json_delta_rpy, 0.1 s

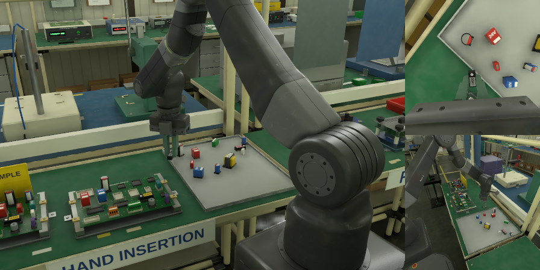R 632 17 57, 0 0 -100, -75 -66 0, 14. Camera -296 487 588, 77 -48 -42, -53 -84 -1

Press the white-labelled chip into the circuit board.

{"arm": {"position": {"x": -4.1, "y": 9.8, "z": 4.9}, "rotation": {"roll": 0.0, "pitch": 0.0, "yaw": 3.8}, "grip": 0.00}}
